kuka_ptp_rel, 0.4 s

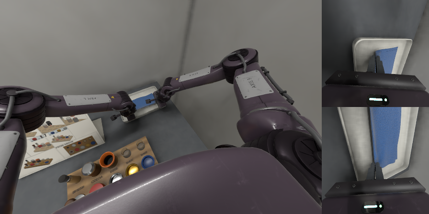R joints 90 36 -125 90 -33 -22 43, 599 -175 27, 49 6 -87, 86 10 50, 2. L joints 91 6 -127 81 -50 -24 -97, 577 33 27, 50 6 -86, 86 10 50, 2. Torso joints 776. Base. Camera 125 -28 657, 54 -21 -81, -36 -93 0

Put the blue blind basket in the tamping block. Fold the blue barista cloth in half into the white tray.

R: PTP_REL {A1 -0.20, A2 0.25, A3 0.06, A4 0.11, A5 0.24, A6 0.01, A7 -0.22}
R: GRIP(20.3)
L: PTP_REL {A1 0.02, A2 0.10, A3 0.00, A4 0.24, A5 0.05, A6 -0.02, A7 0.05}
L: GRIP(20.2)
